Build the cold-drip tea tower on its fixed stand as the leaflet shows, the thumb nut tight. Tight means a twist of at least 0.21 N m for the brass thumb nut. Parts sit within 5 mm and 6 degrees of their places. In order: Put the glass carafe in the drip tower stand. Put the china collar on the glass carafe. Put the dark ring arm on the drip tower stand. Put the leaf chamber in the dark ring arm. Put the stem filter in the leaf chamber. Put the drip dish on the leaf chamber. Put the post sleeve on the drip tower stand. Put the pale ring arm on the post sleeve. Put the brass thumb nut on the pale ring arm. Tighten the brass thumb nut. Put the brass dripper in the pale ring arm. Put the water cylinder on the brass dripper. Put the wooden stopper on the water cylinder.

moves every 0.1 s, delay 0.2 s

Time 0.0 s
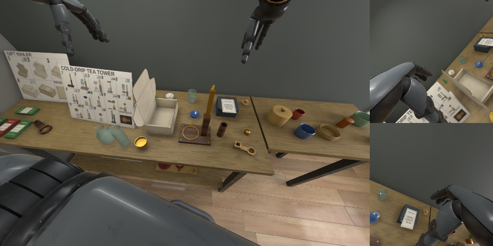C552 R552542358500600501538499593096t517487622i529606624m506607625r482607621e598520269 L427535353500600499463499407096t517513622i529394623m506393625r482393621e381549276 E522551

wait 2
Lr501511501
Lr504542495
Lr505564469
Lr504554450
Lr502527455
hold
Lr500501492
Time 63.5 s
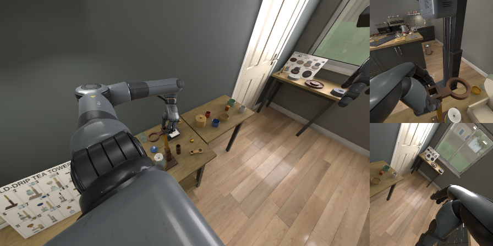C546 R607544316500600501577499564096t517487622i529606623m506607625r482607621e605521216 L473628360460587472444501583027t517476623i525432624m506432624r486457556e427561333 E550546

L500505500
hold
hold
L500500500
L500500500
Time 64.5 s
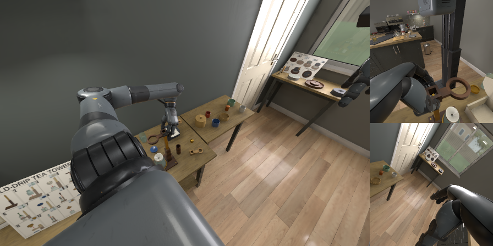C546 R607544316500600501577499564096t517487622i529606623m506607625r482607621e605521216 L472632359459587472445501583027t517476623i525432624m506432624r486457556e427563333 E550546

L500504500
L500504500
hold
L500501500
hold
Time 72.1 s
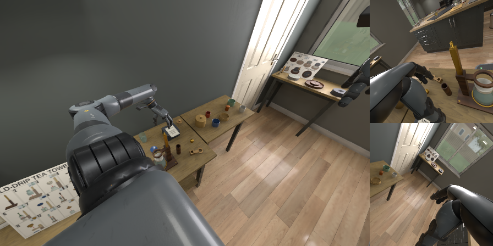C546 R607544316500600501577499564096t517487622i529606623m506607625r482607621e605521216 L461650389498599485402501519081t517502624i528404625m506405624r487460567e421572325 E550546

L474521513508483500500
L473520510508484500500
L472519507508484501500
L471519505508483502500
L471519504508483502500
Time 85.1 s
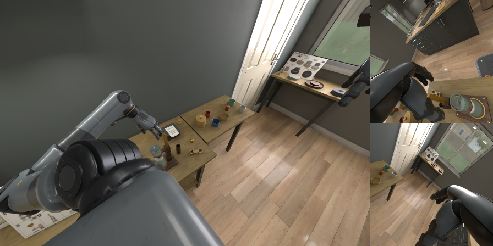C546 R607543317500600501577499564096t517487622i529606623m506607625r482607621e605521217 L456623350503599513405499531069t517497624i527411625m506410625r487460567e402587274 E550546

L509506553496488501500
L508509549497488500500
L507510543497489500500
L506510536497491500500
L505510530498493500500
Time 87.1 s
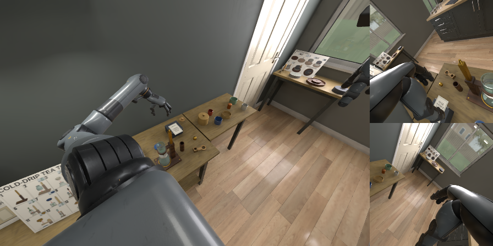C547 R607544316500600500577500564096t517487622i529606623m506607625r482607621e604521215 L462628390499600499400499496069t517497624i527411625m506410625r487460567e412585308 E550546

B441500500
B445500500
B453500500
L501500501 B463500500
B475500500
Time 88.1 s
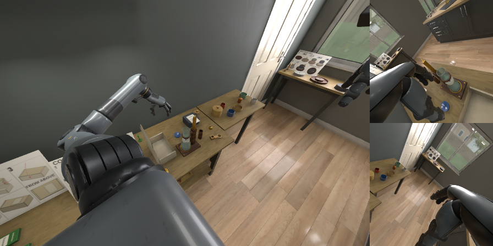C546 R607543317501600501577499564096t517487622i529606623m506607625r482607621e606521217 L463627391500600500400500496069t517497624i527411625m506410625r487460567e414586310 E550546

hold
hold
hold
hold
hold
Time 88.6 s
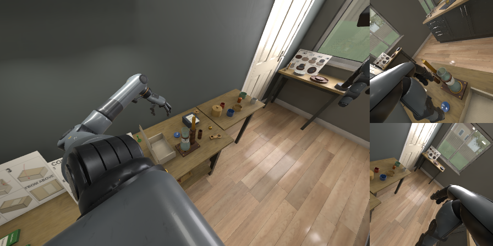C546 R607543317500600501577499564096t517487622i529606623m506607625r482607621e606521217 L463627391500600500400500496069t517497624i527411625m506410625r487460567e414586310 E550546

hold
R499503499e500503500 L499503499e500503500
R498509498e500510500 L499509499e500510500
R499517499e500518500 L499517499e500518500
R501524501e501522500 L500524500e500522500
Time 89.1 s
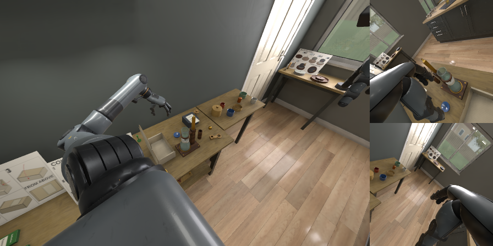C546 R607544317500600501577499564096t517487622i529606623m506607625r482607621e605521216 L463628391500600500400500496069t517497624i527411625m506410625r487460567e413586309 E550546

R501527501e501523499 L501526501e501522500
R501524500e501521499 L501523501e501521500
R500518499e500519500 L500519500e500519500
R500517499e500519500 L500518499e500519500
R500518499e500519500 L500518499e500519500
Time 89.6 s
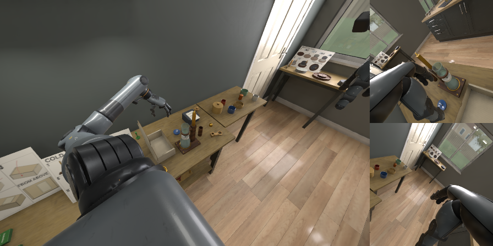C546 R607546316500600501577499564096t517487622i529606623m506607625r482607621e605522216 L463630391500600500400500496069t517497624i527411625m506410625r487460567e413586309 E550546

R500517500e499518500 L500516500e499518500
R500511501e498515501 L500510500e499515501
hold
hold
hold
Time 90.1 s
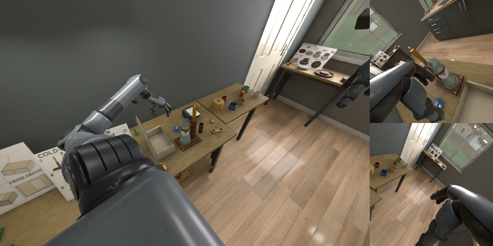C546 R607544317500600501577499564096t517487622i529606623m506607625r482607621e605521216 L463628391500600500400500496069t517497624i527411625m506410625r487460567e413586309 E550546

hold
hold
R501502500 L500503501
R500508500e500508500 L500508500e500508500
R500516500e500517500 L500516500e500517500
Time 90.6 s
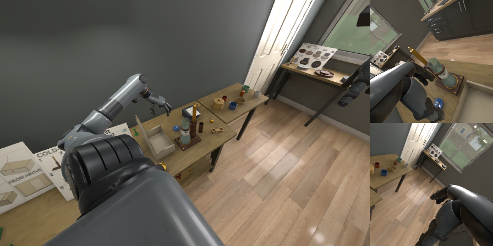C546 R607543317500600501577499564096t517487622i529606623m506607625r482607621e605521217 L463627391500600500400500496069t517497624i527411625m506410625r487460567e413586309 E550546

R500522499e500522500 L500522500e500522500
R500525500e501523499 L501525500e500523500
R500526500e501523499 L500525500e500523499
R500522500e500521500 L500521500e500521500
R500514500e499518501 L500514500e499519500
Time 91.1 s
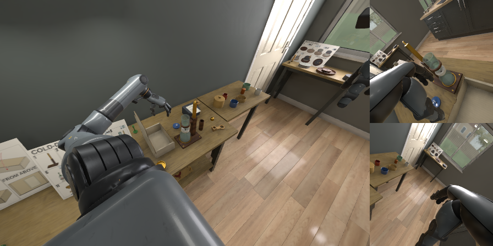C546 R607544316500600501577499564096t517487622i529606623m506607625r482607621e605522216 L463629391500600500400500496069t517497624i527411625m506410625r487460567e414586309 E550546

R500506499 L500506499
hold
hold
hold
hold
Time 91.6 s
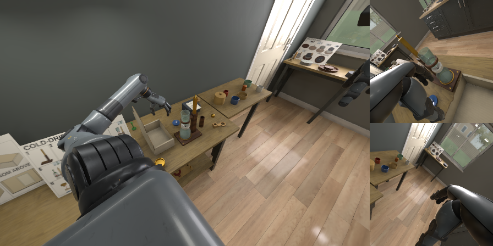C546 R607543316500600501577499564096t517487622i529606623m506607625r482607621e605521216 L463627391500600500400500496069t517497624i527411625m506410625r487460567e413586309 E550546

L491497508499495500500t500499500i500501500m500503500
L482493517498490500500t500493500i499506500m500505500
L475490523497487499500t500491500i500503500
L470489526496484499500t500497500i500503500m500505500
L467488526496483499500t500497500i500504500m500504500
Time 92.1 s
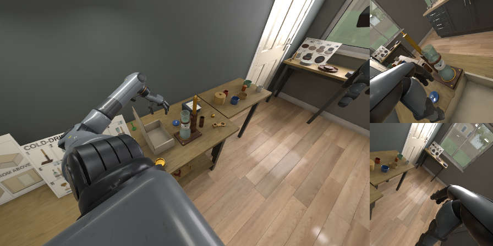C546 R607544316500600501577499564096t517487622i529606623m506607625r482607621e605521216 L459626394500600498401500488066t517495624i527412625m506413625r487460567e414585311 E550546

L466487525497483499500t500498500
L463486521497482499500m500502500
L462486516497482499500t500496500i500501500m500503500
L460486509497483499500t500500499m500501500
L458487503497483499500t500496499i500503499m500503499e491489495
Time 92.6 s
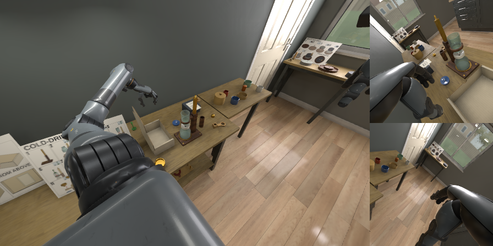C546 R607544316500600501577499564096t517487622i529606623m506607625r482607621e605521216 L441619408505600491410501457054t517489624i527418625m506418625r487460567e416579316 E550546

L458487497498483498500t500501500i500501500m500499500
L458487492498483498500
L458489488497482498500
L460492487497483498500
L466506490498488498500
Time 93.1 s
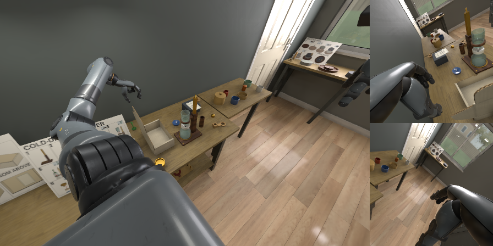C546 R607543316500600501577499564096t517487622i529606623m506607625r482607621e605521216 L418611408512599489429501430051t517487624i527420625m506420625r487460567e411575313 E550546

L474521493499492499500
L487538497
L496548499500499500500
L500549500
L501545501e509511505
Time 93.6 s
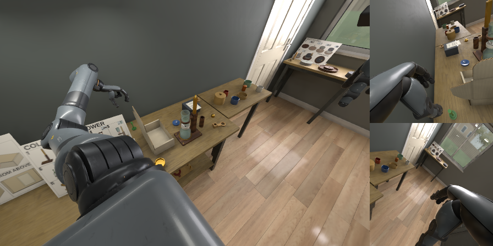C546 R607543316500600501577499564096t517487622i529606623m506607625r482607621e605521217 L402619404517598488445500417052t517488624i527419625m506419625r487460567e409578308 E550546

L501538500
L500531500
L500525500
L500518500
L500510500
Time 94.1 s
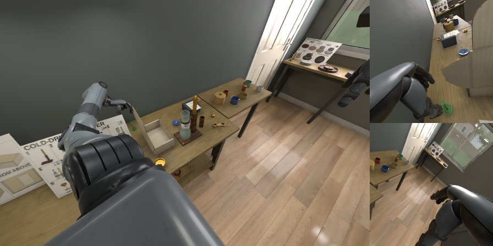C546 R607544316500600501577499564096t517487622i529606623m506607625r482607621e605521216 L402642403518598488445500417052t517488624i527419625m506419625r487460567e414584311 E550546

hold
hold
hold
hold
hold
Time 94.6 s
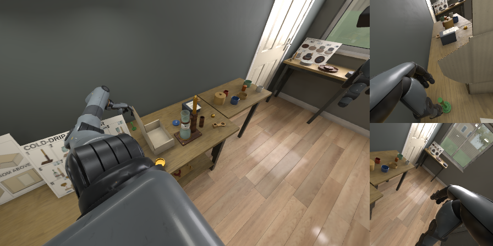C546 R607544316500600501577499564096t517487622i529606623m506607625r482607621e605521216 L402647404517598488445500417052t517488624i527419625m506419625r487460567e416586312 E550546

L499510499t500495500i499506500m500506500
L498520499t500489500i499510500m500511500
L499521499t500495499i500502499m500502499
L500518500t500499500i500502500m500501500
L500515500t500498500i500503500m500503500
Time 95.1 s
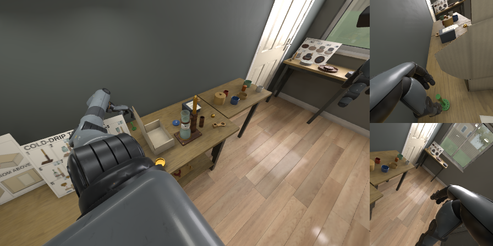C546 R607544316500600501577499564096t517487622i529606623m506607625r482607621e605521216 L402653403518598488445500417039t517482624i526426625m506426625r487460567e417586314 E550546

L500511500m500505500
L499506500t500496500
Lt500494499i500504499m500503499
Lt501488498i500506499m500505499r500500497
Lt500499500i500499500m500500501r500500501
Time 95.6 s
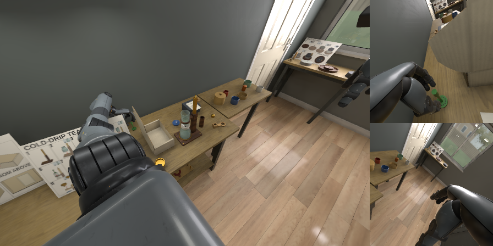C546 R607544316500600501577499564096t517487622i529606623m506607625r482607621e605521216 L402659403518598489445500417033t517479624i526429625m506429624r487460567e422586319 E550546

Lt500501501i500501501m500501501r500500501
Lt499499501i500503501m500504501
hold
Lt500495500i499507500m500506500
Lt500495500i499507500m500506500
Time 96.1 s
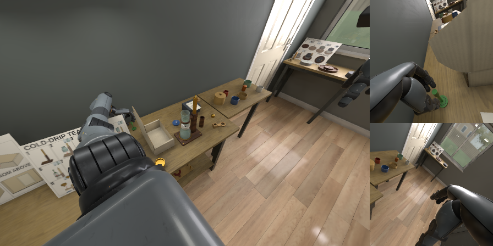C546 R607544316500600501577499564096t517487622i529606623m506607625r482607621e605521216 L402659403517598489445500417023t517473624i525434625m506433625r487460567e422586319 E550546

Lt500495500i499507499m500506499
Lt500495500i499508499m500506499
Lt500498500m500506500
Lt500500499i500502499
Lt500500499i500501499m500505500
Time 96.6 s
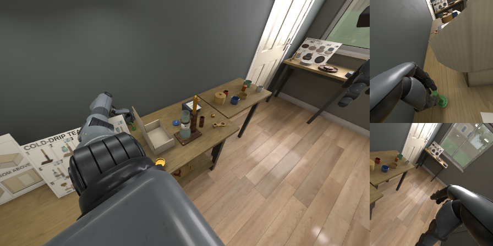C546 R607544316500600501577499564096t517487622i529606623m506607625r482607621e605521216 L402659403518598489445500417009t517468624i524442625m506442624r487460567e422586319 E550546

L500500500t501494499i500504499m500501499r500500499
Lt501487497i499508498m500503498r500500498
Lt502481495i499511497m500505497r500500497
Lt502481493i499513495m500506496r500500497
Lt503482494i499514495m500505497r500500497
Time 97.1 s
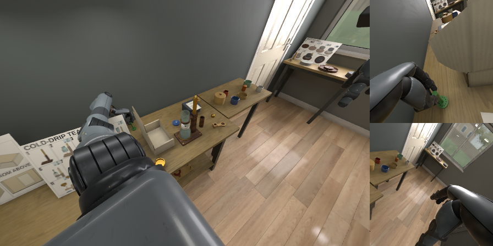C546 R607544316500600501577499564096t517487622i529606623m506607625r482607621e605521216 L402659403518598488445500417005t516466623i524442625m506447623r487460566e422586319 E550546

Lt504490497i499513495m500501500r500500497
Lt504495499i499511496m500497502r500500497
Lr500500497
Lt504494499r500500497
L500498500t504492498i499510497
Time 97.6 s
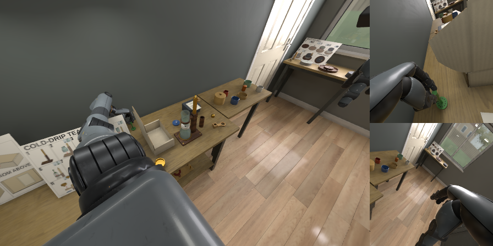C546 R607544316500600501577499564096t517487622i529606623m506607625r482607621e605521216 L402659403518598489445500417002t515465623i524442626m506450622r487460561e422586319 E550546

L500487499i499509497r500499498
L501475499
R500499499 L500466498
L500462498r500499499
L501461499t502489497i499510497m500501500
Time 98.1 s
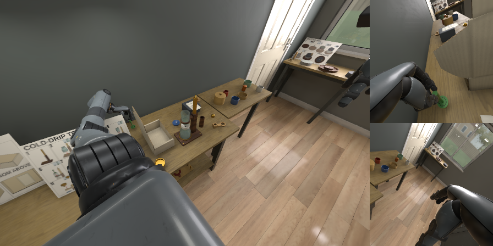C546 R607544316500600501577499564096t517487622i529606623m506607625r482607621e605521216 L402652403517598489445500417004t516466624i524442625m506449623r487459558e418587314 E550546

L501461500t503487496i499511496m500502499r500499499
L500460500t503485496i499512496m500503499r500499499e488486494
L500460500t503488496i499511496m500501499e489484495
L500460499t503492498i499509497m500498501
L500460499i499510497m500498501
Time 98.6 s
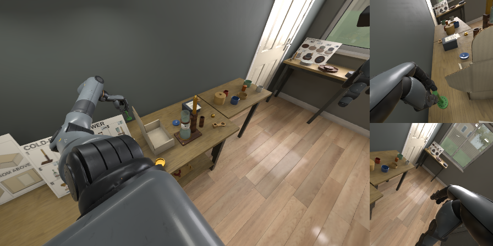C546 R607543316500600501577499564096t517487622i529606623m506607625r482607621e605521216 L402630403517598489445500417002t516465624i524442626m506451622r486457557e410582308 E550546

L500460499
L504461500
L520467502499497500500
L538473505500495500500
L548482506500494499500t503490497i499510496e497502493
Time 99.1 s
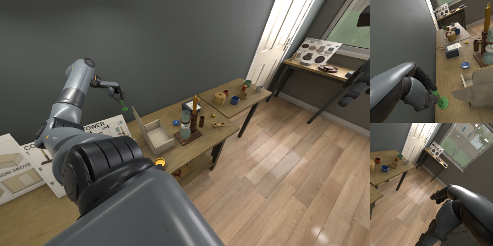C546 R607543316500600501577499564096t517487622i529606623m506607625r482607621e605521216 L404608403517598489446500416004t516466624i524442626m506449623r486457556e407574307 E550546

L553490507500494499500t503488496i499511495m500501499
L554495508500494499500t503486496i499512496m500502499
L554497508500494499500t503484495i499513495m500503498
L553496506500494499500t503483495i499514495m500503499
L554495502500495499500i499516494m500503499
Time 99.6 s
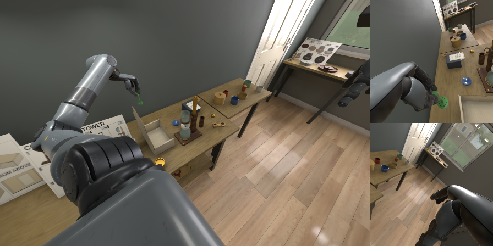C546 R607544316500600501577499564096t517487622i529606623m506607625r482607621e605521217 L431601408519598491456500410003t516465623i524442626m506450622r486457556e406576305 E550546

L554496496500495499500e501498504
L553496490500494500500t505484495
L551496484500494500500
L550496480500494499500
L548496476500494499500
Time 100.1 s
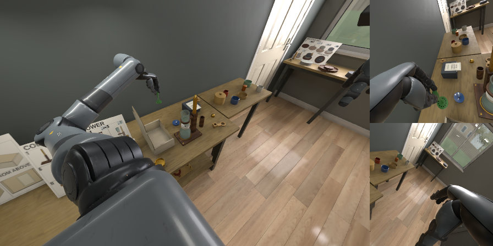C546 R607543316500600501577499564096t517487622i529606623m506607625r482607621e605521216 L460598406519598492466499406000t515464623i524442626m506453621r486457556e407575307 E550546

L547496474500494499500
L544497474500495499500e502495505
L540497476500495499500
L534499480499496499500
L529501484499497499500
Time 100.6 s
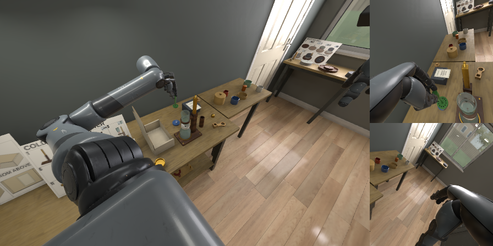C546 R607544316500600501577499564096t517487622i529606623m506607625r482607621e605521216 L486597393521598495477500403001t516464624i524442626m506453621r486457556e408575309 E550546

L522504488
L514506491500499500500
L507504495t505487496i499515494m500499500
Lt504493498i499512496m500497502
Lt504494499m500496502
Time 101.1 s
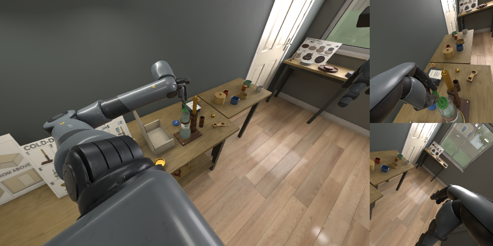C546 R607544316500600501577499564096t517487622i529606623m506607625r482607621e605521216 L499599386521598496481500402001t516464624i524442626m506453621r486457556e410573313 E550546

Li499511496
L499501501t503492498
L499506501i499509497
L499513501500500501500
L499520501e498499498
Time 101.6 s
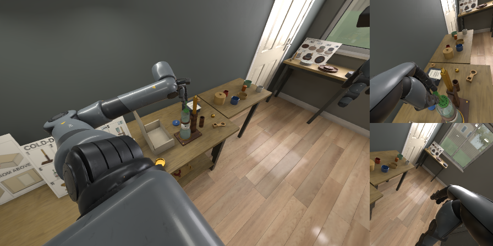C546 R607544316500600501577499564096t517487622i529606623m506607625r482607621e605521216 L499599386521598496481500402005t517467624i524443625m506449623r486457556e410573313 E550546

L499523500
L500523500500500501500
L500521500
L500516500
L500512499
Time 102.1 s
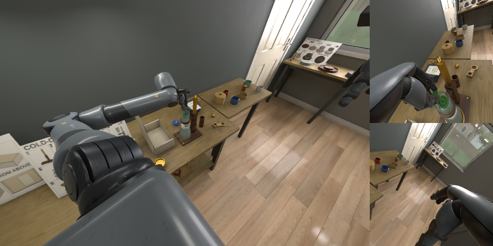C546 R607543316500600501577499564096t517487622i529606623m506607625r482607621e605521216 L499611386519598496481499402005t517467624i524442626m506449623r486457556e410574312 E550546

L500506500
hold
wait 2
L501500499
L501501499
L501502499
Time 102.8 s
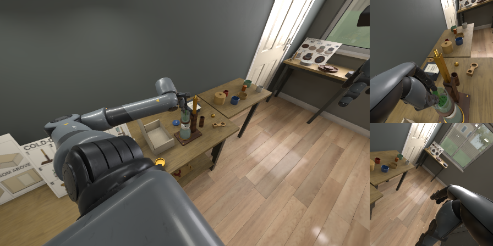C546 R607543316500600501577499564096t517487622i529606623m506607625r482607621e605521216 L498615386519598496481499402005t517467624i524442626m506449623r486457556e410575311 E550546

L500503500
L500503500
L500502500t501491497
L500502500
L500502499
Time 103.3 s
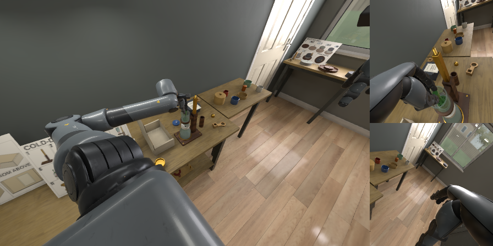C546 R607543316500600501577499564096t517487622i529606623m506607625r482607621e605521216 L499616386519598496481499402005t517467624i524442626m506449623r486457556e410576311 E550546

L500501499
hold
L500500500
hold
L500500500
Lt501496499i500505498
Lt500500501i500501500
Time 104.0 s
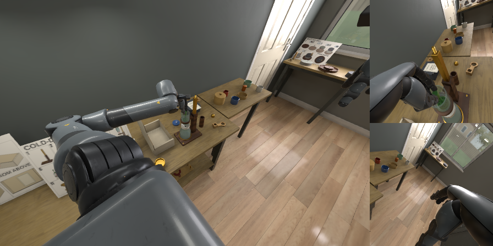C546 R607543316500600501577499564096t517487622i529606623m506607625r482607621e605521216 L499617386519598496481499402004t516466624i524442626m506449623r486457556e410576311 E550546

Lt500501500i500499500m500499500
Lt500501500i500498500m500498500
Lt500502499i500498500m500497500
Lt500503499i500497499m500496500
Lt501506500i501492500m500489501r500501504
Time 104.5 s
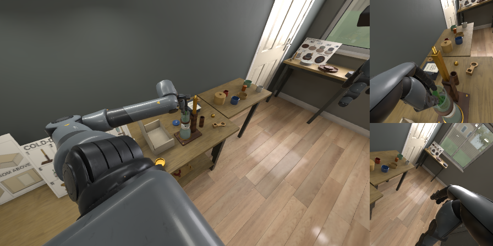C546 R607543316500600501577499564096t517487622i529606623m506607625r482607621e605521216 L499617386519598496481499402008t516468624i525441626m506448623r486457556e410576311 E550546

Lt501503500i501494499r500501505
Lt501501500i500496499m500491501r500501505
Li500500499m500493501r500501505
Lt500499500m500494502r500501505
Lm500495502r500501504
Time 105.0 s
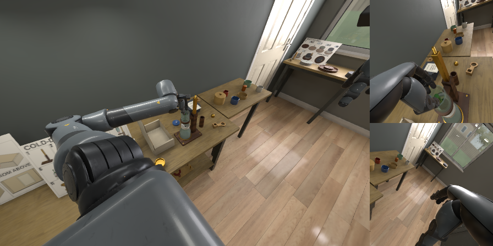C546 R607543316500600501577499564096t517487622i529606623m506607625r482607621e605521217 L499617386519598496481500402020t517472624i525434625m506438623r487458561e410576311 E550546

hold
Lm500496501
Lm500496501r500500501
L500496500i500501500m500498501
L499486501
L496476504501500502500m500500501
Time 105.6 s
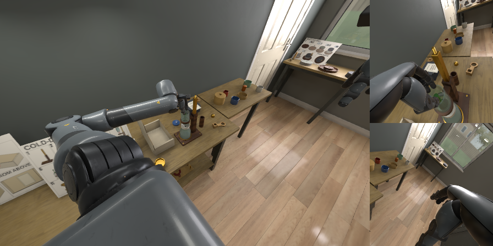C546 R607543316500600501577499564096t517487622i529606623m506607625r482607621e605521217 L499617386519598496481500402020t517471623i525435624m506435624r487460566e410576312 E550546

L490470508501500505500m500502500
L484467514501500507500e501483509
L480468521502500507500e501481509
L478471524502500507500
L479475523501499507500
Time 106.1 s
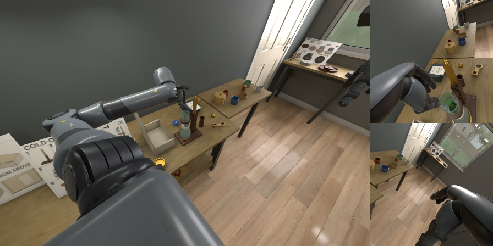C546 R607543316500600501577499564096t517487622i529606623m506607625r482607621e605521217 L494604390513599497482500402020t517471624i525435624m506434625r487459567e410571314 E550546

L482480520501499506500
L484484517501500505500
L487489514501500504500
L489495512
L493499508501500501500
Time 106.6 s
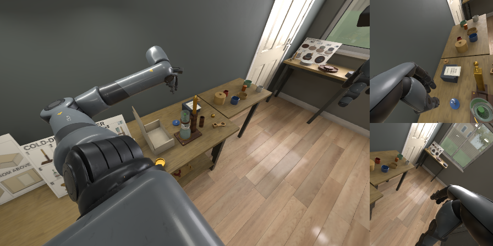C546 R607543316500600501577499564096t517487622i529606623m506607625r482607621e605521216 L483591402502600499482500402020t517471624i525435624m506435625r487459567e412564318 E550546

L497500503
hold
hold
hold
hold
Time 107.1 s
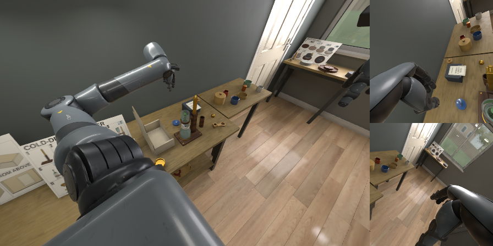C546 R607543316500600501577499564096t517487622i529606623m506607625r482607621e605521216 L480590405500600500482500402020t517471624i525435624m506435625r487459567e412563319 E550546

B501500500
B505500500
B512500499
B518500498
B524500497
